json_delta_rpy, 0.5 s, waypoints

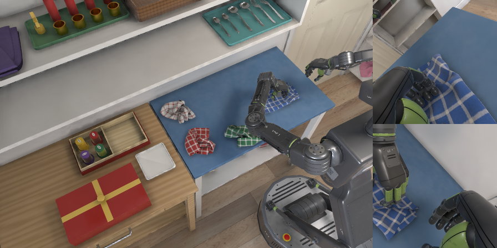R 479 -184 953, 0 0 -100, 96 27 0, 31, tips 15 24 124, 21 69 125, 4 69 126, -12 70 121, -27 72 110. L 523 -38 816, 0 -2 -100, 9 100 -2, 46, tips 15 -18 124, 21 -80 124, 5 -79 124, -12 -75 121, -28 -75 110. Base. Camera -221 855 2206, 50 -21 -84, -44 -90 -4

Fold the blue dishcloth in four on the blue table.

{"right": {"position": {"x": 0.0, "y": 0.4, "z": 0.1}, "thumb": {"thumb_x": 0.0, "thumb_y": 0.1, "thumb_z": 0.0}, "index": {"index_x": 0.3, "index_y": 0.1, "index_z": 0.1}, "middle": {"middle_x": 0.0, "middle_y": 0.1, "middle_z": 0.1}, "ring": {"ring_x": 0.0, "ring_y": 0.1, "ring_z": 0.0}, "little": {"little_x": 0.1, "little_y": 0.0, "little_z": 0.0}}, "left": {"position": {"x": -0.1, "y": 0.5, "z": -0.9}, "grip": 0.22, "thumb": {"thumb_x": 1.5, "thumb_y": -21.1, "thumb_z": -3.9}, "index": {"index_x": -0.1, "index_y": 8.4, "index_z": 0.1}, "middle": {"middle_x": -0.3, "middle_y": 3.6, "middle_z": 0.1}, "ring": {"ring_x": 0.1, "ring_y": -0.2, "ring_z": -0.2}, "little": {"little_x": 0.6, "little_y": -2.2, "little_z": -0.3}}}
